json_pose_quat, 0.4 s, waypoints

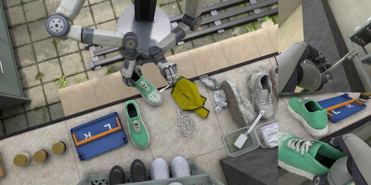R 545 -29 40, 28 42 -86, 83 -55 0, 57, tips 15 13 124, 20 85 126, 4 85 125, -12 83 121, -27 83 109. L 570 148 104, 91 41 -5, 2 -17 -98, 6, tips 16 -34 125, 24 -56 125, 6 -53 123, -10 -43 56, -22 -42 51. Base. Camera 752 -11 1066, -13 0 -99, -5 100 0
{"right": {"position": [0.545, -0.029, 0.040], "rotation": [0.124, -0.850, -0.457, -0.229], "gripper": 0.057, "thumb": [0.015, 0.013, 0.124], "index": [0.020, 0.085, 0.126], "middle": [0.004, 0.085, 0.125], "ring": [-0.012, 0.083, 0.121], "little": [-0.027, 0.083, 0.109]}, "left": {"position": [0.570, 0.148, 0.104], "rotation": [0.545, -0.639, 0.340, -0.422], "gripper": 0.006, "thumb": [0.016, -0.034, 0.125], "index": [0.024, -0.056, 0.125], "middle": [0.006, -0.053, 0.123], "ring": [-0.010, -0.043, 0.056], "little": [-0.022, -0.042, 0.051]}, "base": [0.000, 0.000, 0.000]}

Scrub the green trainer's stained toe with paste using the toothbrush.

{"right": {"position": [0.545, -0.029, 0.041], "rotation": [0.123, -0.850, -0.459, -0.228], "gripper": 0.042, "thumb": [0.015, 0.040, 0.119], "index": [0.021, 0.071, 0.125], "middle": [0.004, 0.076, 0.124], "ring": [-0.012, 0.078, 0.120]}, "left": {"position": [0.571, 0.144, 0.098], "rotation": [0.555, -0.629, 0.364, -0.404], "gripper": 0.000, "thumb": [0.017, -0.044, 0.121], "index": [0.023, -0.051, 0.124], "middle": [0.005, -0.049, 0.121], "little": [-0.022, -0.042, 0.052]}}
